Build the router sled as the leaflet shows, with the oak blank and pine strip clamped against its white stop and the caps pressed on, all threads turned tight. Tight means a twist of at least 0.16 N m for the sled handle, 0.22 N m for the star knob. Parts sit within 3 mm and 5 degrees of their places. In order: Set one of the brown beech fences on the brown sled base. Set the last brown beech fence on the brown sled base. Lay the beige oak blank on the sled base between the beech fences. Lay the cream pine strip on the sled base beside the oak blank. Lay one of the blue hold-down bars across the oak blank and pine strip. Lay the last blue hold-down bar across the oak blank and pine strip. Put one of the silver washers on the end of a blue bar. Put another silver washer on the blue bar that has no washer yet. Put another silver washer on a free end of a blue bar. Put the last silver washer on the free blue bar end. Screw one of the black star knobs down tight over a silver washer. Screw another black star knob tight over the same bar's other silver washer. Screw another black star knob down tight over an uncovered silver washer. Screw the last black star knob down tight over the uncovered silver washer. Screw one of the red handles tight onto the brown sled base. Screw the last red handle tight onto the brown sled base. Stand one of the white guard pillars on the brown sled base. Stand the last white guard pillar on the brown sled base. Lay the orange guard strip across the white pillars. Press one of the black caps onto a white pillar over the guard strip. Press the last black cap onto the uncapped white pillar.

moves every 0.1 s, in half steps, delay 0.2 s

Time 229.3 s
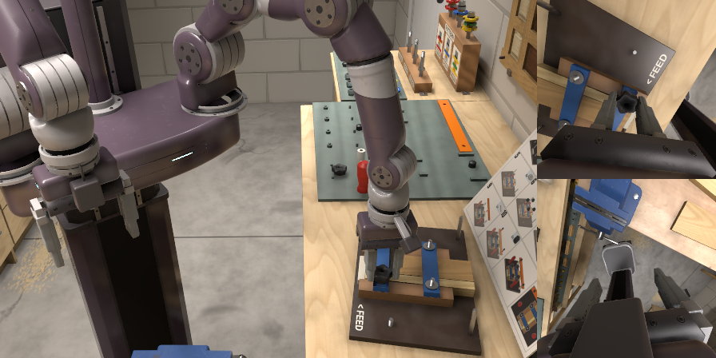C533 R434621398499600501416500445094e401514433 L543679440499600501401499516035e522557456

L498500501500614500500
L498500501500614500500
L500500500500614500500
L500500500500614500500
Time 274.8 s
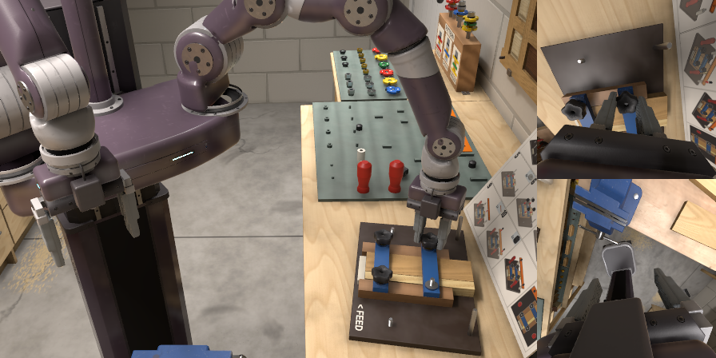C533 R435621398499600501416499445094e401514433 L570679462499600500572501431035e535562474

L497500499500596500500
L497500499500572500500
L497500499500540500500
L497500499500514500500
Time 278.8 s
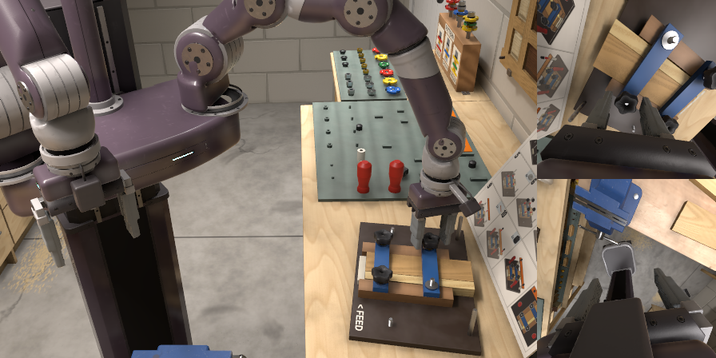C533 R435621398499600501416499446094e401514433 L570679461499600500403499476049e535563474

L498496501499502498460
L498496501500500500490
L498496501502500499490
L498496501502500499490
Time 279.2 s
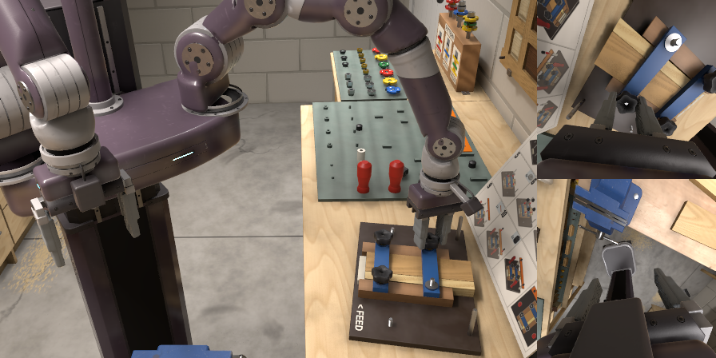C533 R435621398499600501416499445094e401514433 L570679462499600500403499476035e535563474

hold
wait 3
L498500501499526498500
L498502501499556498500
L498502501499580498500
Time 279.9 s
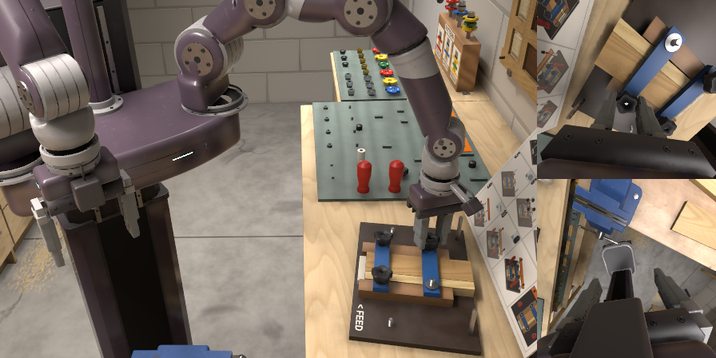C533 R435621398499600501416499445094e401514433 L570679462499600500402499478035e535563474

L498502501499598498500
L498502501500604500500
L498504501500606500500
L498504501500608500500
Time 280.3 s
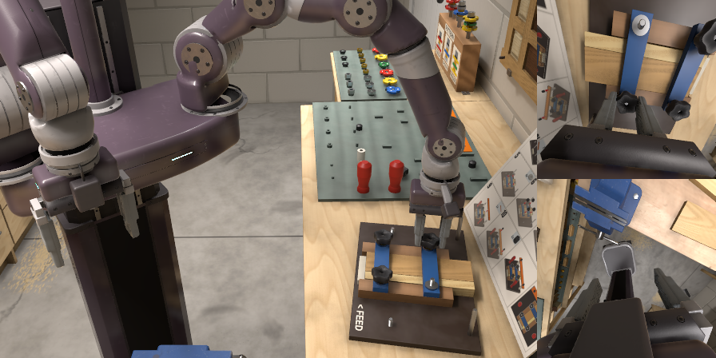C533 R434621398499600501416500445094e401514433 L570679462499600500408499540035e535563474

L498504501500608500500
L498504501500606500500
L498504501500606500500
L498504501500606500500
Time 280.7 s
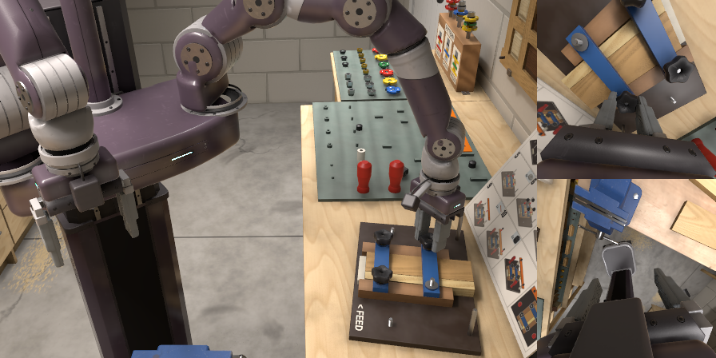C533 R434621398499600501416500445094e401514433 L570679462499600501466499594035e535563474

L498504501500604500500
L498504501500588500500
L498502501500568500500
L498502501500540500500
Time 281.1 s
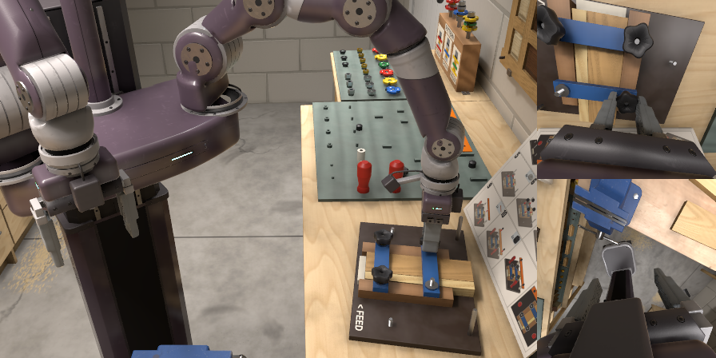C533 R434621398499600501416500445094e401514433 L570679462499600501541500591035e535563474

hold
hold
hold
L497502499500524500500
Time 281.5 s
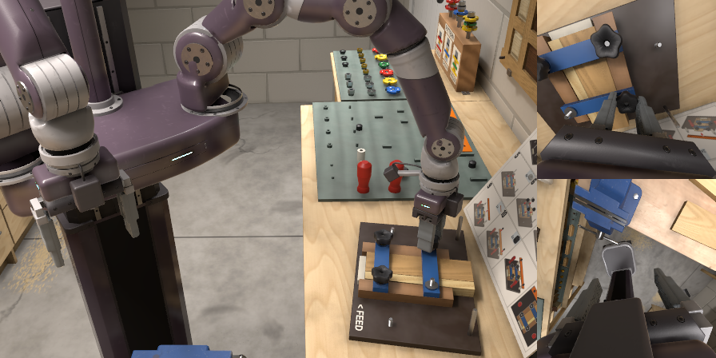C533 R434621398499600501416500445094e401514433 L570679462499600500561500579035e535563474

L497502499500552500500
L498502501500574500500
L498502501500588500500
L498504501500594500500
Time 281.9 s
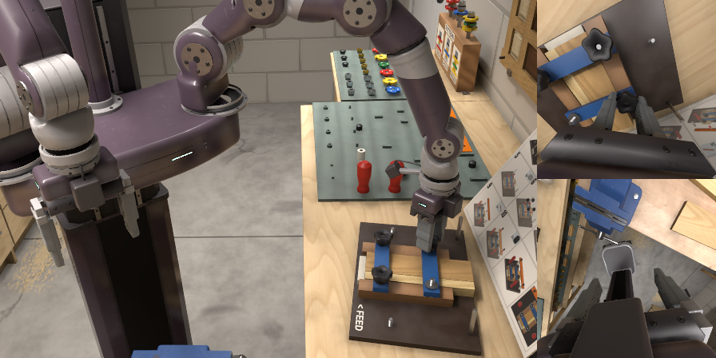C533 R434621398499600501416499445094e401514433 L570679462499600500580500561035e535563474

L497504499501596502500
L497504499501596502500
L497504499500596500500
L498504501500596500500
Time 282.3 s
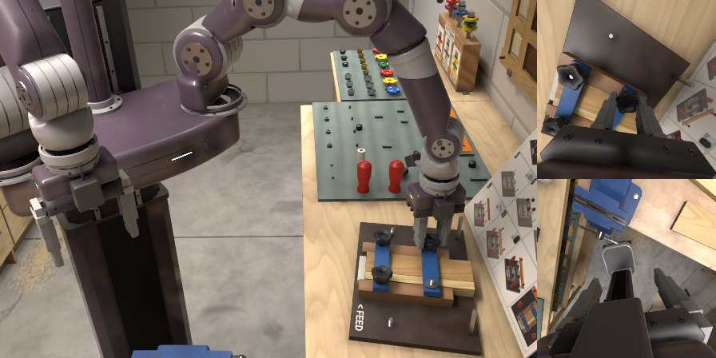C533 R434621398499600501416500445094e401514433 L570679462499600500600501495035e535563474

L498504501501594502500
L498504501501582502500
L497504499500566500500
L497504499500540500500
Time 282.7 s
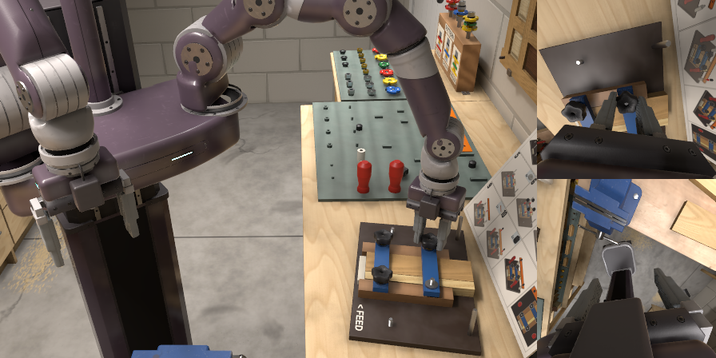C533 R434621398499600501416500445094e401514433 L570679462499600500574500433035e536563474

hold
hold
L498502501500504500517
hold
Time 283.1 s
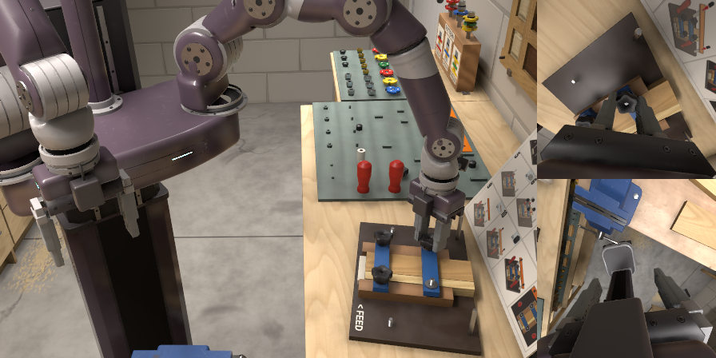C533 R434621398499600501416500445094e401514433 L570679462499600500557500418035e535563474

hold
hold
L496498500
hold
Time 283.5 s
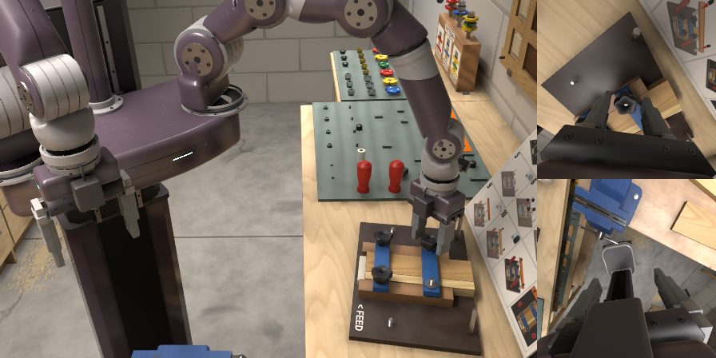C533 R435621398499600501416499446094e401514433 L571680462499600500556500417052e536563474

hold
hold
L498490501
L496480502
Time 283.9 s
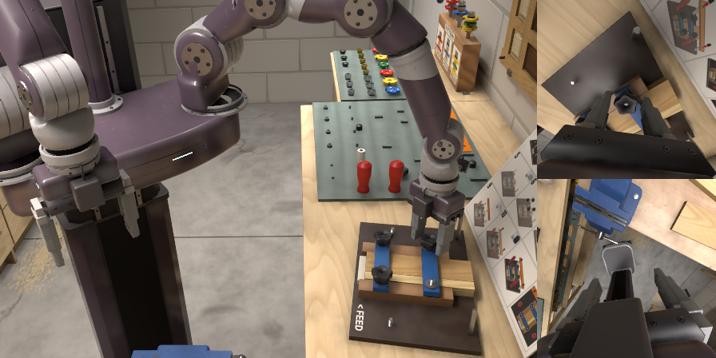C533 R435621398499600501416499445094e401514433 L570680462499600500556500417052e536563474

L497468506500496500500
L497458511500490500505
L497456524500476500500
L499460539500462500500
